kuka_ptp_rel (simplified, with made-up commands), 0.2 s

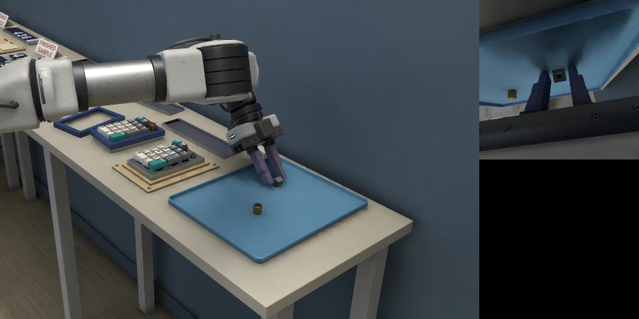R joints 14 94 -112 81 -107 101 -36, 804 98 20, 15 -62 -77, 97 24 0, 26. Torso joints 627. Base. Camera 225 -798 593, 43 78 -45, 88 -47 3

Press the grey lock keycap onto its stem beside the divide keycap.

PTP_REL {A1 2.85, A2 0.28, A3 2.67, A4 1.38, A5 1.90, A6 -2.04, A7 -1.00}
